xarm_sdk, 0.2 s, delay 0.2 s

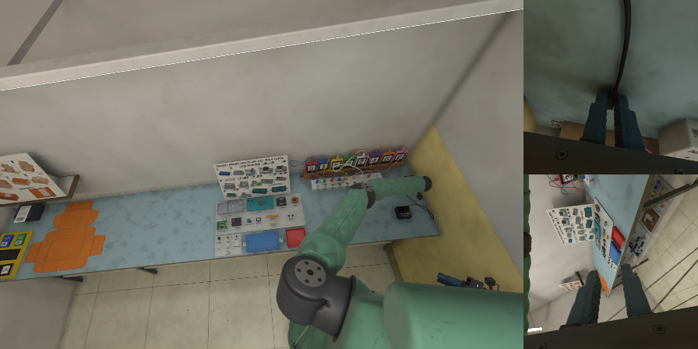R 382 -236 292, 19 88 -43, -21 -39 -90, 24. L 946 -84 17, 42 28 -86, -55 84 1, 10. Base. Camera 3 235 1422, 42 30 -85, 42 -90 -11
right.set_servo_cartesian([382.1, -236.1, 292.1, -115.5, 6.3, -15.4])
right.set_gripper_position(188)
left.set_servo_cartesian([945.6, -84.2, 17.0, 179.5, 30.4, -147.0])
left.set_gripper_position(77)
base.move(0.0, 0.0, 0.0)

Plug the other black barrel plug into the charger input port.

right.set_servo_cartesian([382.2, -235.8, 292.2, -115.6, 6.3, -15.4])
left.set_servo_cartesian([938.8, -70.6, 63.7, 188.4, 26.9, -134.7])
left.set_gripper_position(0)
base.move(-0.1, 0.0, 0.0)
